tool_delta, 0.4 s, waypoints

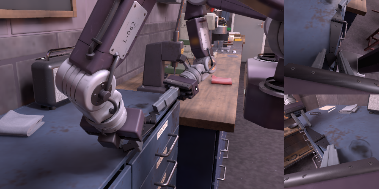R 50 281 801, -68 40 -62, -67 0 74, 0. L -28 283 553, 20 71 67, 96 0 -28, 36. Camera 300, 0 29 96, 100 -1 0

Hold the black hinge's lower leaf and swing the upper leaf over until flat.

R497500501500499500500 L500499501500500500524
